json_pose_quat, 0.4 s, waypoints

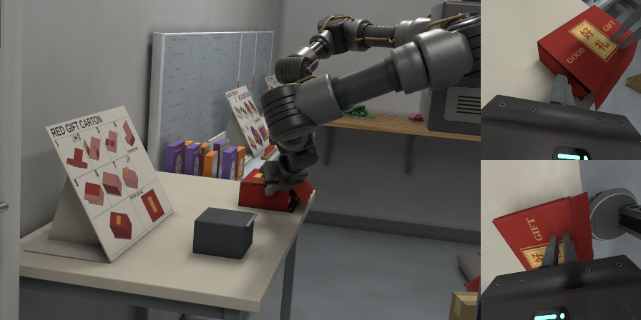R 467 -289 88, 0 0 -100, -100 5 0, 11. L 495 -139 61, 41 -61 -68, -83 -56 0, 0. Base. Camera 246 1699 506, 18 -96 -20, -98 -19 7
{"right": {"position": [0.467, -0.289, 0.088], "rotation": [0.002, 0.689, -0.725, 0.000], "gripper": 0.011}, "left": {"position": [0.495, -0.139, 0.061], "rotation": [0.187, 0.809, -0.430, 0.354], "gripper": 0.000}, "base": [0.000, 0.000, 0.000]}

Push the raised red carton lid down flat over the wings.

{"right": {"rotation": [0.002, 0.689, -0.725, 0.001]}, "left": {"position": [0.473, -0.149, 0.098], "rotation": [0.187, 0.809, -0.430, 0.355]}, "base": [0.000, 0.000, -0.001]}
